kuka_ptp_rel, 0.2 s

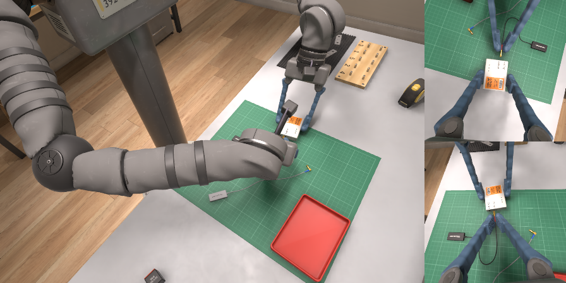R joints 58 23 -71 75 -104 78 -88, 541 36 23, -17 65 -74, 96 27 1, 2. L joints 52 43 -66 102 -128 81 -49, 524 120 22, 10 -42 -90, -97 -23 0, 54. Camera 718 -331 594, -46 37 -81, 74 66 -12

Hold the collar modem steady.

R: PTP_REL {A1 0.01, A2 -0.06, A3 -0.01, A4 0.09, A5 -0.17, A6 -0.22, A7 0.15}
R: GRIP(0.0)
L: PTP_REL {A1 -2.14, A2 1.32, A3 2.23, A4 0.49, A5 2.83, A6 -2.93, A7 -1.42}
L: GRIP(43.8)
